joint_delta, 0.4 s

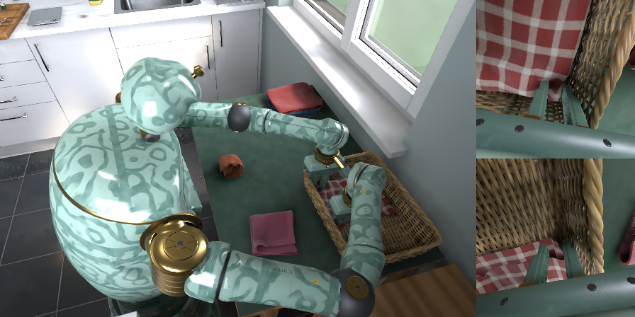R joints 95 37 -82 88 -127 106 116, 575 -177 46, -3 11 -99, -99 14 4, 22. L joints 87 -4 -65 56 108 -123 -1, 589 -37 40, -7 -8 -99, -99 14 5, 22. Torso joints 198. Base. Camera 120 -530 840, 25 64 -72, 92 -38 -2

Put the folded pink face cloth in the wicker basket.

R555525495522512553471500 L548514496527577440559500 B500500500
